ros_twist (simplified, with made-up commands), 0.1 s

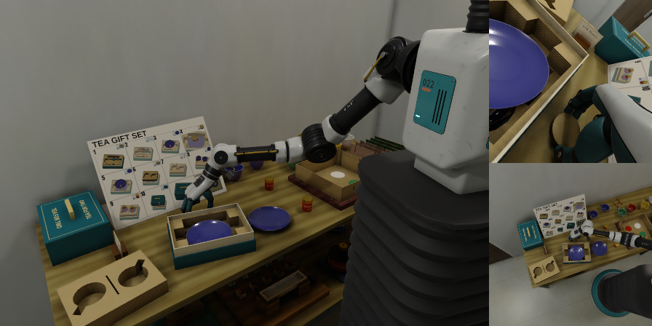R 511 -446 16, 0 0 -100, 97 25 0, 47, tips 15 15 124, 24 77 125, 6 77 125, -10 40 61, -21 39 55. Base. Camera 578 535 673, -20 -88 -43, -97 24 -3

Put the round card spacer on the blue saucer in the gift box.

twist: {linear: {x: -0.001, y: -0.001, z: 0.010}, angular: {x: 0.00, y: 0.00, z: 0.00}}
gripper: {position: 0.032}
thumb: {thumb_x: 0.000, thumb_y: 0.000, thumb_z: 0.000}
index: {index_x: 0.000, index_y: 0.000, index_z: 0.000}
middle: {middle_x: 0.000, middle_y: 0.000, middle_z: 0.000}
ring: {ring_x: 0.000, ring_y: 0.000, ring_z: 0.000}
little: {little_x: 0.000, little_y: 0.000, little_z: 0.000}
cmd_vel: {linear: {x: 0.000, y: 0.000}, angular: {z: 0.00}}
